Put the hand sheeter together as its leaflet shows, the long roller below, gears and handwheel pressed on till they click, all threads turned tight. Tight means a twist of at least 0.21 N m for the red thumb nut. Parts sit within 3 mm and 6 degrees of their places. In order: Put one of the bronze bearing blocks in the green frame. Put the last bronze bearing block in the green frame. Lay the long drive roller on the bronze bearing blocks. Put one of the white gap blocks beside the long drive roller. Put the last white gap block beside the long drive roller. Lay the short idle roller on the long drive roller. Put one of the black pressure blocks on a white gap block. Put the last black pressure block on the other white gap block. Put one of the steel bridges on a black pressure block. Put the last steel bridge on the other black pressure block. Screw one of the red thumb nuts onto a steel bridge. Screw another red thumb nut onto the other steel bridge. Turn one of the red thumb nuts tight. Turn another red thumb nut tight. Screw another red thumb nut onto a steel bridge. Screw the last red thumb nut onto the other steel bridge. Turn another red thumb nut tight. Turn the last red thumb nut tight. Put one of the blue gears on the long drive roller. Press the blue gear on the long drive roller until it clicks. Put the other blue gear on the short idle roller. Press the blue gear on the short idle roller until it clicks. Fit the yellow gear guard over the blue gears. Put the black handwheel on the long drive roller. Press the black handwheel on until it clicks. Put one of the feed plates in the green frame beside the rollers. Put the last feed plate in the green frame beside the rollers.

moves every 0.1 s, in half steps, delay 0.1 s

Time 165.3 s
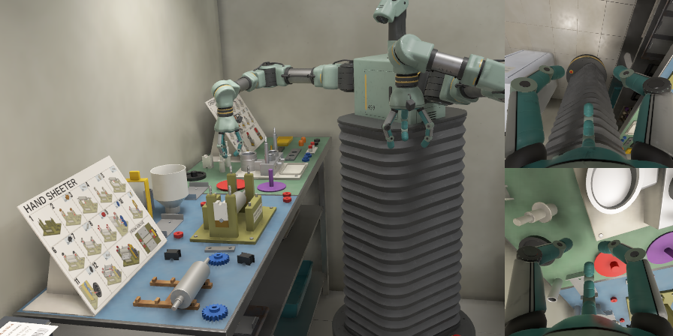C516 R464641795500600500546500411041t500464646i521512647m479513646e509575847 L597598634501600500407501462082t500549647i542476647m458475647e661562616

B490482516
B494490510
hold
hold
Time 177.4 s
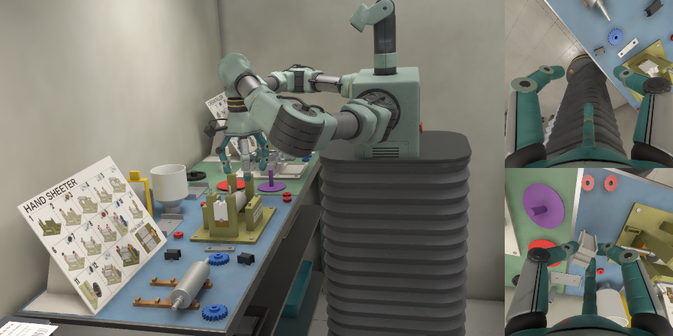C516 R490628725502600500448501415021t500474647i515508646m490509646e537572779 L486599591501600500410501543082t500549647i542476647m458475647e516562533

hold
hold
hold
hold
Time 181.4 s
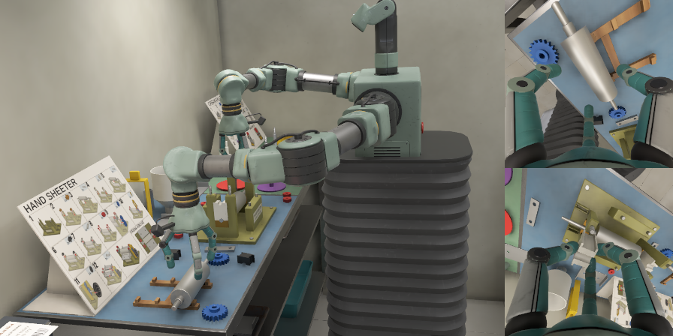C516 R477619687503600501468502405021t500474647i515508646m490509646e514564745 L452644558500600500403500523091t500554647i547473647m454473647e517578531

R503510503
R503508503
R504506502
hold
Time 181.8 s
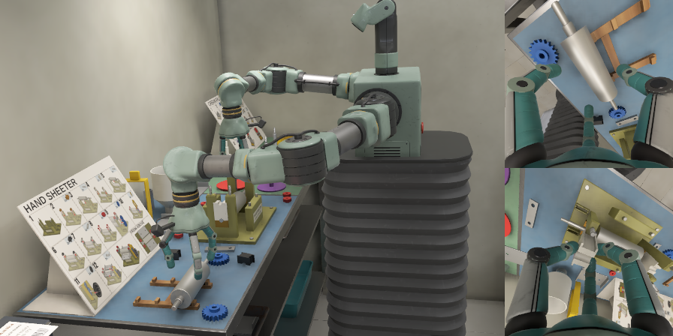C516 R477621687503600501467502406021t500474647i515508646m490509646e514566745 L452644558500600500403500523091t500554647i547473647m454473647e517578531

hold
hold
hold
R504518502
R504542502
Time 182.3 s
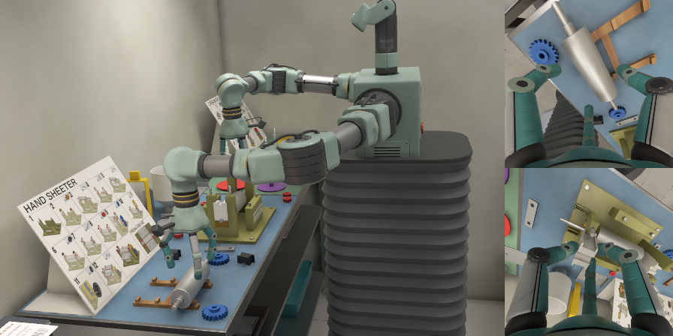C516 R477622687503600501467502406021t500474647i514508646m490509646e514566745 L452644558500600500403500523091t500554647i547473647m454473647e517578531

R503566503
R503572503
R504564502
R504546502
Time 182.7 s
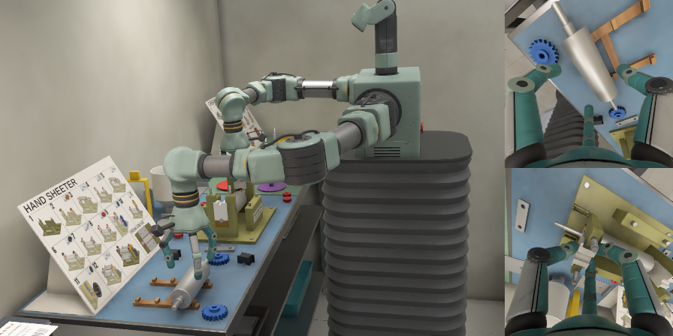C516 R477634687503600501467502406021t500474647i514508646m489509646e513573746 L452644558500600500403500523091t500554647i547473647m454473647e517578531

R504524502
hold
hold
hold
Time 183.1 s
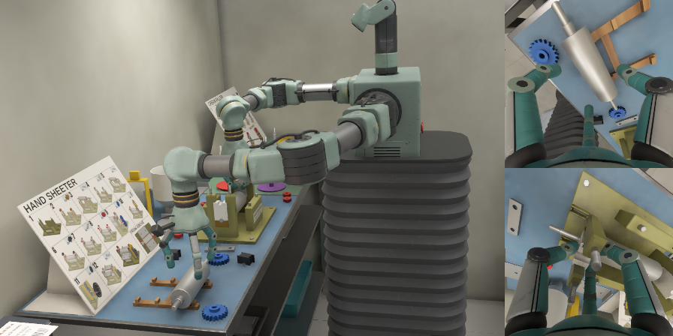C516 R477639687503600501467502406021t500474647i514508646m489509646e513578746 L452644558500600500403500523091t500554647i547473647m454473647e517578531

Rt500490500i508504500m491505500
Rt500482499i509505499m492505499
Ri508505498m492505498
Ri507504500m490505499
R502498501t500502500i501501501m495501501
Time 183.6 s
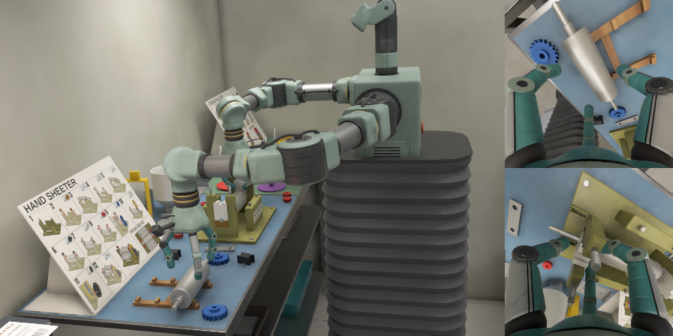C516 R477638687503600501467502406044t500458646i522512645m482514644e513578746 L452644558500600500403500523091t500554647i547473647m454473647e517578531

Rt500506501m498499503
Rt500506501i497499501m501497502
hold
Rt500502500
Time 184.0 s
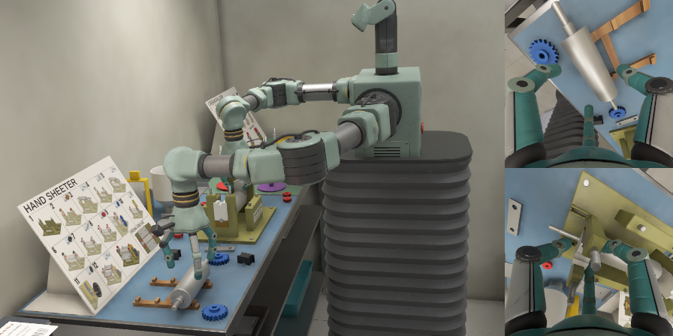C516 R477639687503600501467502406043t500463647i522512646m478513646e513578746 L452644558500600500403500523091t500554647i547473647m454473647e517578531

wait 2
L504514502
L504532502
L504550502
L504554502
